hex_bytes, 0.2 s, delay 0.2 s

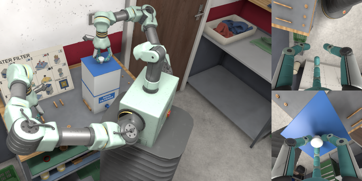R -96 910 1204, 0 100 0, 61 0 80, 31, tips 0 -23 146, 21 11 146, -20 12 146. L -358 911 750, 0 100 -1, 99 0 -16, 43, tips 0 30 146, 25 -15 146, -26 -14 146. Base. Camera 2065, 7 68 73, 99 -11 0

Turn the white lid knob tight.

7FF809801806801D39E3E8008008008008008007F37FD806800800800800800800B1C800800800800800800800800800800800800
